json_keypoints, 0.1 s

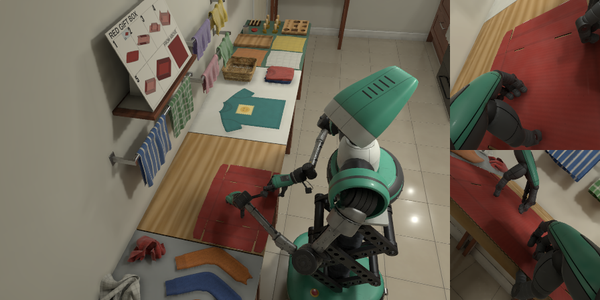R 357 -46 -1, 40 12 -91, 87 27 41, 28, tips 16 17 107, 16 76 108, 6 44 74, -10 40 66, -21 39 60. L 492 74 17, 0 0 -100, -51 86 0, 70, tips 15 -4 124, 21 -90 125, 4 -90 124, -12 -92 122, -28 -93 108. Base. Camera 262 1020 1303, 20 -70 -68, -97 -23 -6
{"right": {"points": [309.7, -59.7, 108.8, 336.6, -52.3, -10.3, 377.9, -39.3, 9.3], "thumb": [16.1, 17.2, 106.8], "index": [16.2, 75.8, 107.5], "middle": [6.0, 43.8, 74.4], "ring": [-10.0, 40.2, 66.4], "little": [-21.4, 39.1, 60.0]}, "left": {"points": [491.9, 73.9, 136.6, 469.6, 112.5, 16.4, 515.3, 34.6, 16.8], "thumb": [15.2, -4.3, 123.9], "index": [20.9, -89.7, 125.2], "middle": [4.1, -89.5, 124.5], "ring": [-12.4, -91.5, 121.6], "little": [-27.6, -93.2, 107.8]}, "base": [0.0, 0.0, 0.000]}

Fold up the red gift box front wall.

{"right": {"points": [310.5, -59.9, 115.9, 339.2, -52.1, -2.7, 379.4, -39.4, 17.0], "thumb": [15.1, 18.5, 106.0], "index": [16.0, 75.9, 107.5], "middle": [6.0, 43.8, 74.5], "little": [-21.1, 39.1, 60.1]}, "left": {"points": [492.7, 74.5, 129.3, 469.6, 113.9, 9.5, 515.3, 36.0, 9.1], "thumb": [15.2, -4.5, 124.0], "index": [20.7, -89.3, 125.3], "middle": [4.0, -90.1, 124.9], "ring": [-12.5, -91.4, 121.6], "little": [-27.6, -93.2, 107.9]}, "base": [0.1, 0.2, 0.000]}
